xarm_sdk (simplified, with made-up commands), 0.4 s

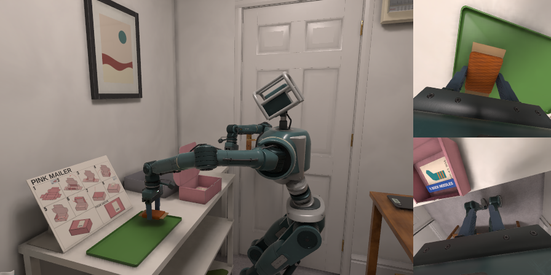R 354 -209 152, 1 26 -97, -8 -96 -26, 30. L 547 372 48, 1 0 -100, -6 100 0, 63. Base. Camera -57 1318 574, 34 -93 -17, -94 -34 -1
right.set_servo_cartesian([353.6, -208.5, 152.2, -165.1, 0.3, -4.4])
right.set_gripper_position(233)
left.set_servo_cartesian([546.7, 371.6, 47.9, 179.9, 0.4, -176.6])
left.set_gripper_position(489)
base.move(0.0, 0.0, 0.0)

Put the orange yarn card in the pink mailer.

right.set_servo_cartesian([353.6, -208.8, 152.3, -165.1, 0.3, -4.4])
left.set_servo_cartesian([521.0, 301.3, 111.5, 180.1, 0.3, -202.4])
left.set_gripper_position(467)
